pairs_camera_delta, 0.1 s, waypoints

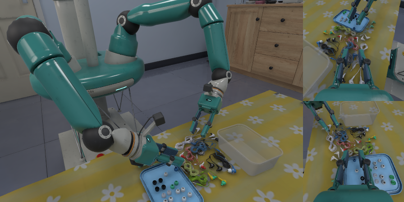R 67 160 546, 80 34 49, 33 42 -84, 28. L 161 102 652, -45 84 -31, -80 -23 55, 28. Camera 453, -5 -88 -46

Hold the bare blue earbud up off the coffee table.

R: position x=+0 y=+5 z=+3 grip=-11 | L: position x=-2 y=+5 z=+3 rotation rx=-0.4 ry=-0.3 rz=-0.6 grip=-18
